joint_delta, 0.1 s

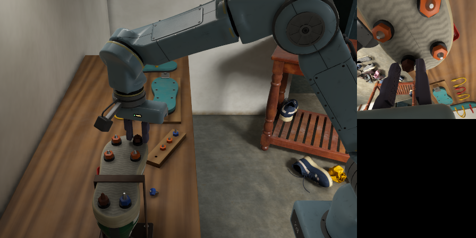R joints 3 29 -9 86 -18 78 70, 593 -83 205, 0 -1 -100, 97 -25 0, 26. Torso joints 423. Camera 491 570 681, 0 -83 -55, -100 0 1

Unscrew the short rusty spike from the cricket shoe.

R489501479499509503573500
